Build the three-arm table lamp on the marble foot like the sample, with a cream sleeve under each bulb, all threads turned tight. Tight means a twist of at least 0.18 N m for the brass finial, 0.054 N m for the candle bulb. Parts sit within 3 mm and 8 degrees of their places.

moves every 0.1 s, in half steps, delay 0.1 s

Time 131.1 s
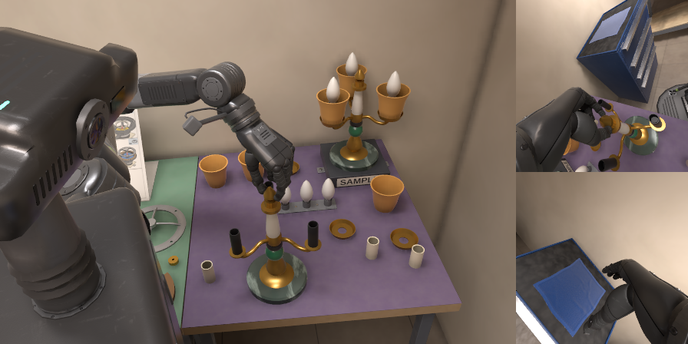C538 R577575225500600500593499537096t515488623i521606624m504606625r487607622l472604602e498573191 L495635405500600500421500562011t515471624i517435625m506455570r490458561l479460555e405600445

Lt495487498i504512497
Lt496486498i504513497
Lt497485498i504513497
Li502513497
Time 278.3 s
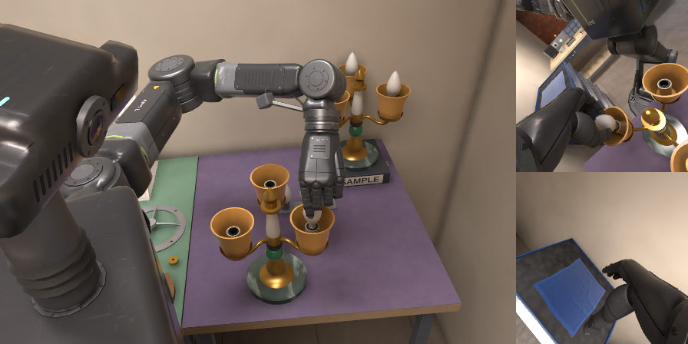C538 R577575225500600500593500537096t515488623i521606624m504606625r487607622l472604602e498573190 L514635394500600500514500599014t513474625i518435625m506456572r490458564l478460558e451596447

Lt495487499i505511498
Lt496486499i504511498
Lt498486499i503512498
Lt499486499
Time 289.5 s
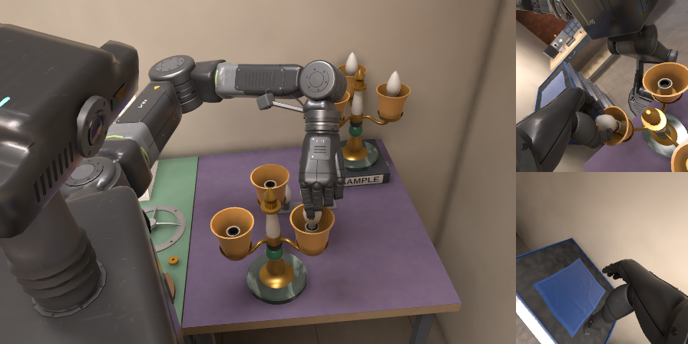C538 R577575225500600500593500537096t515488623i521606624m504606625r487607622l472604602e498573190 L514636394500600500514500599014t517474624i515434625m506456572r490458564l478460558e451596447

Lt498491498
Lt497491498i502509498
L500500502t496491498i504509498
Lt495490499i506509498
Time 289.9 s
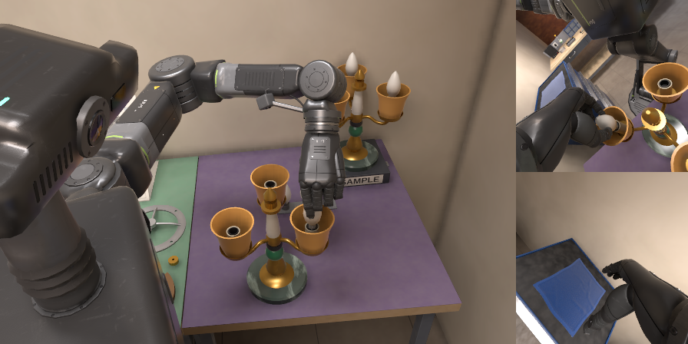C538 R577575225500600500593500537096t515488623i521606624m504606625r487607622l472604602e498573190 L514636394500600500514500599013t514473624i517435625m506456572r490458564l478460558e451596447

Lt494489499i506510498
Lt495488499i505511498
Lt496487499i503511498
Lt498487499i502511498
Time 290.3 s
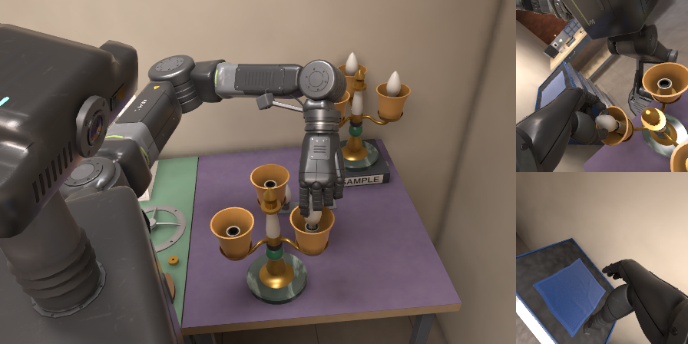C538 R577575225500600500593499537096t515488623i521606624m504606625r487607622l472604602e498573190 L514636394500600500514500599008t504470625i526439626m506456572r490458564l478460558e451596447

hold
Lt496499500i504500500
Lt495502500i505497500
L500502500t497503500i503495500
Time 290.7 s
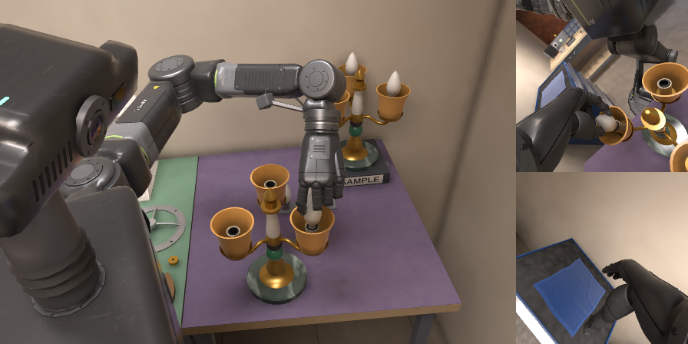C538 R577575225500600500593500537096t515488623i521606624m504606625r487607622l472604602e498573190 L514636394500600500514500599005t498468625i531441625m506456572r490458564l478460558e451596447

Lt503506500i497493500
Lt512508500i489491500
Lt517508500i484493500
Lt515504499i487497500
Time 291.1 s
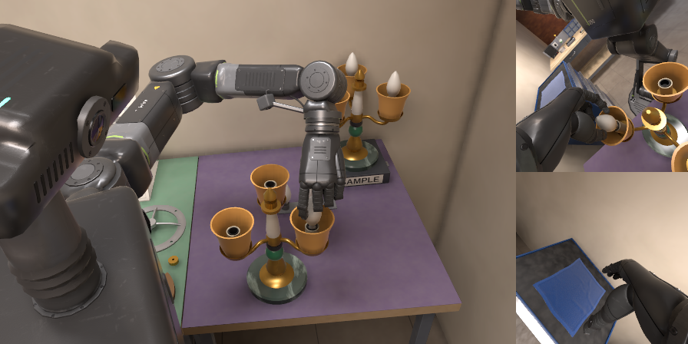C538 R577575225500600500593500537096t515488623i521606624m504606625r487607622l472604602e498573190 L514636394500600500514500599017t509476625i522431626m506456572r490458564l478460558e451596447

Lt508498499i493503500
Lt503492499i499508499
Lt501489498i501511498
Lt498490498i501510498
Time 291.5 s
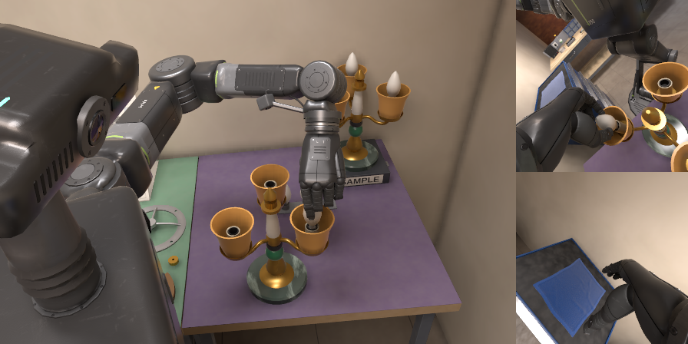C538 R577575225500600500593500537096t515488623i521606624m504606625r487607622l472604602e498573190 L514636394500600500514500599014t516474625i515434626m506456572r490458564l478460558e451596447

hold
Lt496491498i503510497
Lt495490498i505510497
Lt494489498i506510497
Lt495487499i506511498
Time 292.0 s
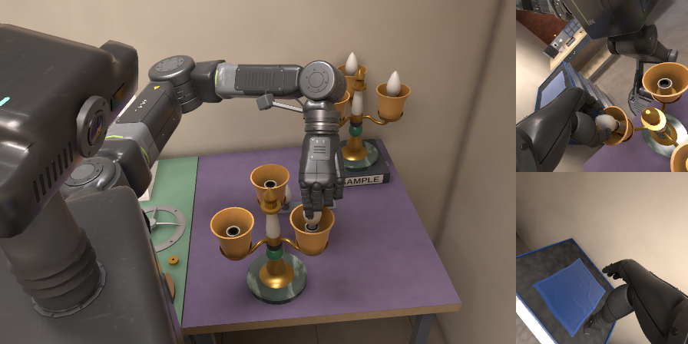C538 R577575225500600500593500537096t515488623i521606624m504606625r487607622l472604602e498573190 L514636394500600500514500599014t511474625i519435625m506456572r490458564l478460558e451596447

Lt496486499i504512498
Lt498486499i503512498
Lt500486498
Lt497497500i503502500
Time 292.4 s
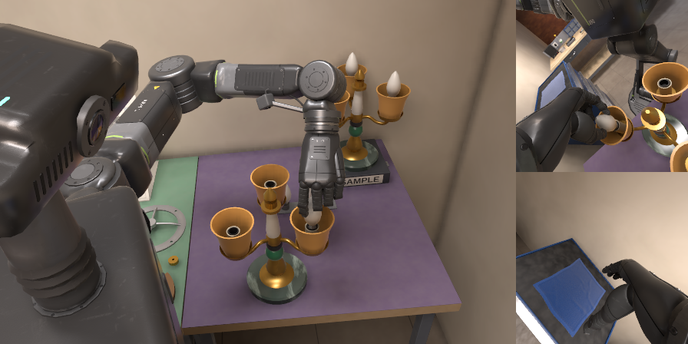C538 R577575225500600500593500537096t515488623i521606624m504606625r487607622l472604602e498573190 L514636394500600500514500599006t501469625i528441626m506456572r490458564l478460558e451596447

Lt496500500i504498500
Lt497501500i504497500
Lt501504500i500494500
Lt509507500i492492500
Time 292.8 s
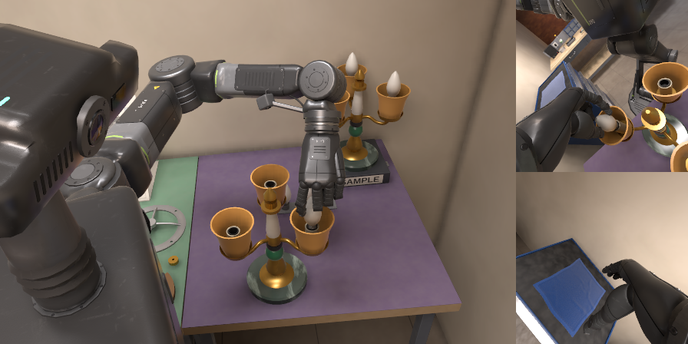C538 R577575225500600500593500537096t515488623i521606624m504606625r487607622l472604602e498573190 L514636394500600500514500599007t497469625i533439626m506456572r490458564l478460558e451596447

Lt515509500i485492500
Lt517507500i485495500
Lt511501499i491500499
Lt505494499i497506499
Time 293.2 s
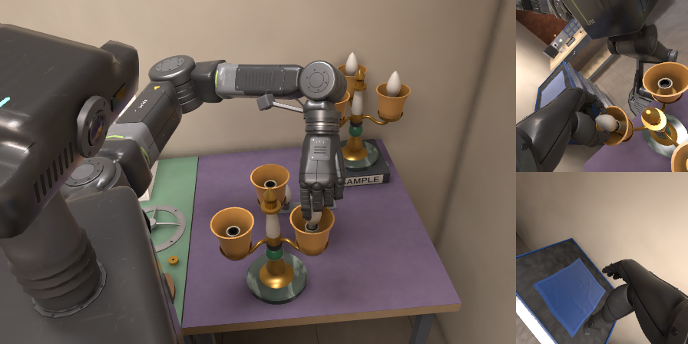C538 R577575225500600500593500537096t515488623i521606624m504606625r487607622l472604602e498573190 L514636394500600500514500599020t514478625i517430626m506456572r490458564l478460558e451596447

Lt501489498i500511498
Lt498489498i501511498
hold
Lt497490498i503510498
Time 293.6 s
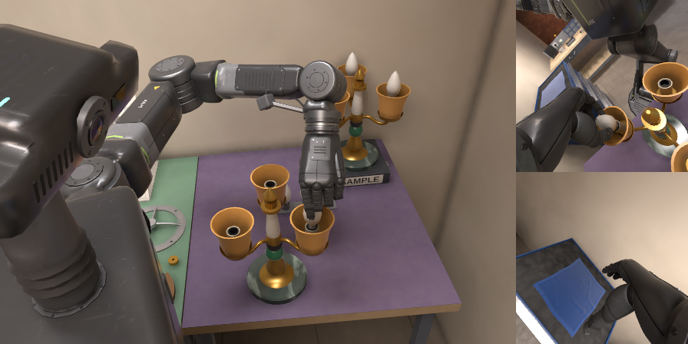C538 R577575225500600500593500537096t515488623i521606624m504606625r487607622l472604602e498573190 L514636394500600500514500599015t516474625i515433625m506456572r490458564l478460558e451596447

L500500502t496490498i504511498
Lt495489498i505511497
Lt495488498i506512497
Lt495486499i505512498
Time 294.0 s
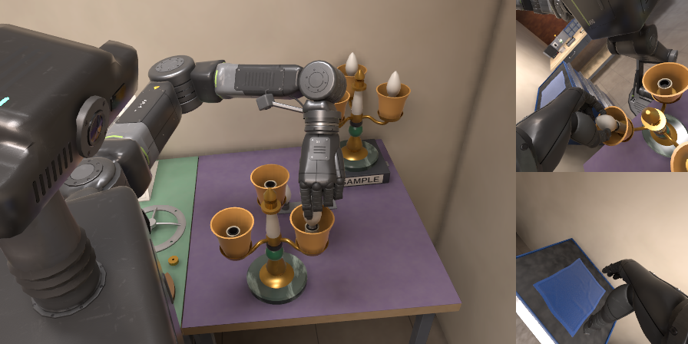C538 R577575225500600500593500537096t515488623i521606624m504606625r487607622l472604602e498573190 L514636394500600500514500599014t510474625i520435626m506456572r490458564l478460558e451596447

Lt497486499i504513498
Lt499486499i501512498
Lt497495500i503504500
Lt497498500i503500500
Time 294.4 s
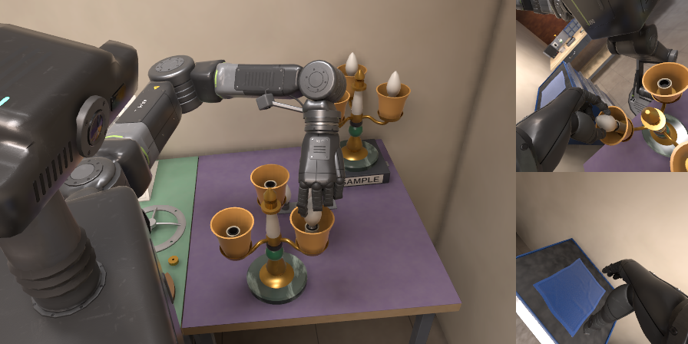C538 R577575225500600500593500537096t515488623i521606624m504606625r487607622l472604602e498573190 L514636394500600500514500599006t500469625i529441626m506456572r490458564l478460558e451596447

Lt496501500i504498500
Lt499502500i502496499
Lt506506500i496493499
Lt514508500i488492500
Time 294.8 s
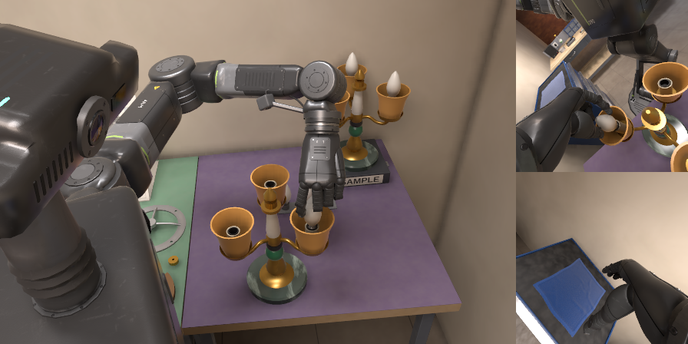C538 R577575225500600500593500537096t515488623i521606624m504606625r487607622l472604602e498573190 L514636394500600500514500599008t497470625i532438625m506456572r490458564l478460558e451596447

Lt517508499i483493500
Lt513503499i487498500
Lt507497499i494504499
Lt503491499i500509499
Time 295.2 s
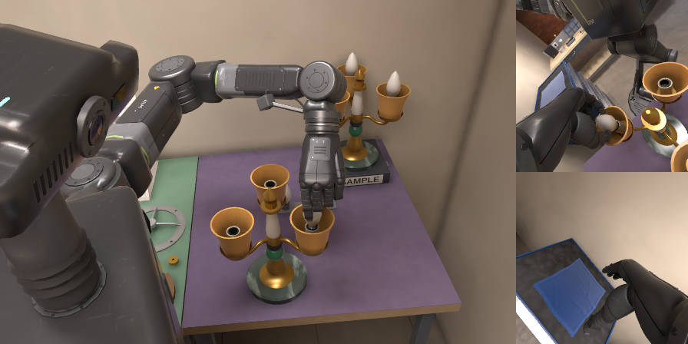C538 R577575225500600500593500537096t515488623i521606624m504606625r487607622l472604602e498573190 L514636394500600500514500599019t515477624i515431625m506456572r490458564l478460558e451596447

Lt501489499i502511499
Lt498491499i501510498
Lt497492499i502510498
Lt496491498i503510497
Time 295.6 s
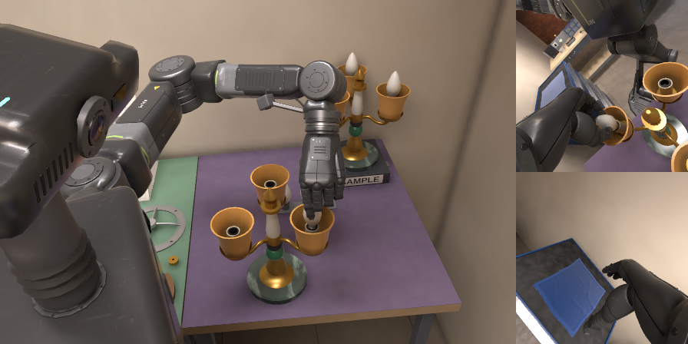C538 R577575225500600500593500537096t515488623i521606624m504606625r487607622l472604602e498573190 L514636394500600500514500599013t516473625i515435626m506456572r490458564l478460558e451596447

Lt495490498i505510497
Lt495489498i506510497
Lt495488499i505511498
Lt496487499i504512498
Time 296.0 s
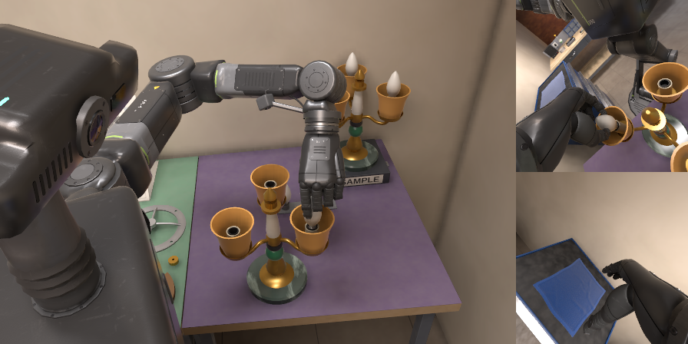C538 R577575225500600500593500537096t515488623i521606624m504606625r487607622l472604602e498573190 L514636394500600500514500599011t508472625i522436625m506456572r490458564l478460558e451596447

Lt498487499i502512498
Lt501487499i501511497
Lt497498500i503501500
Lt496501500i505498500
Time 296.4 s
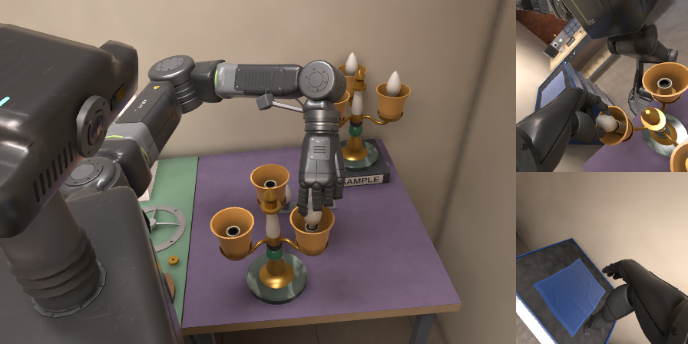C538 R577575225500600500593500537096t515488623i521606624m504606625r487607622l472604602e498573190 L514636394500600500514500599004t500468625i529442626m506456572r490458564l478460558e451596447

Lt497503500i504497500
Lt503506500i499494500
L500500502t510508500i490492500
Lt516508500i484492500
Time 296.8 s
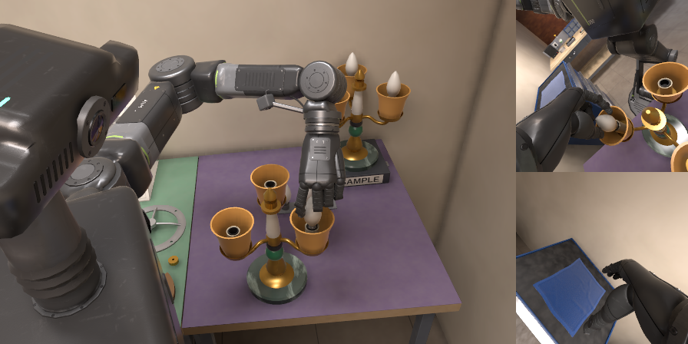C538 R577575225500600500593500537096t515488623i521606624m504606625r487607622l472604602e498573190 L514636394500600500514500599010t499471625i531437626m506456572r490458564l478460558e451597447

Lt515506500i485495500
Lt510499499i492501499
Lt504493499i498508499
Lt501489498i501512498
